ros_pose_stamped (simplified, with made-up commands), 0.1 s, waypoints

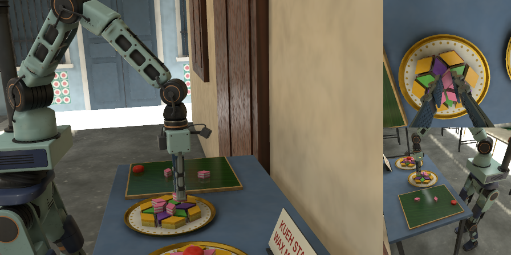R 482 -226 82, 0 -1 -100, 16 -99 1, 21. Base. Camera 489 -1303 524, 3 97 -24, 100 -5 -5
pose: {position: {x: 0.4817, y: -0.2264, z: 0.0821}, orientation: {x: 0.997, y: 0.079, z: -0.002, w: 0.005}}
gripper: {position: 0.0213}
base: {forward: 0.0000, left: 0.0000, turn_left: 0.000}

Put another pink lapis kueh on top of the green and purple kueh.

pose: {position: {x: 0.4812, y: -0.2266, z: 0.0704}, orientation: {x: 0.997, y: 0.077, z: -0.003, w: 0.003}}
gripper: {position: 0.0205}
base: {forward: 0.0000, left: -0.0001, turn_left: 0.000}
